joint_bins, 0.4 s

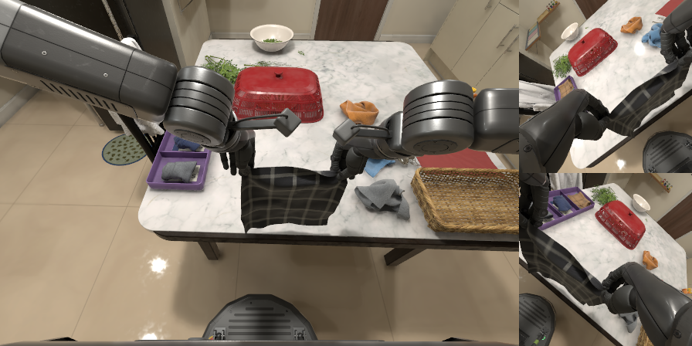R joints 118 58 -116 135 74 -65 74, 358 -173 247, -20 6 -98, 97 15 -18, 0, tips 16 51 120, 22 59 125, 4 55 124, -13 52 122, -28 54 109. L joints 124 25 -117 126 79 -60 97, 359 27 262, -20 -5 -98, -97 15 19, 0, tips 15 -52 119, 20 -59 126, 4 -54 124, -12 -51 122, -27 -52 109. Torso joints 318. Base. Head 0 52. Camera 78 -1 640, 60 0 -80, 0 -100 0

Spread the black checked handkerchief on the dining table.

116 124 115 134 127 129 137 0 128 128 128 128 128 128 128 128 128 128 128 128 128 128 128 112 123 123 133 132 131 135 0 128 128 128 128 128 128 128 128 128 128 128 128 128 128 128 128 128 128 128 128 128
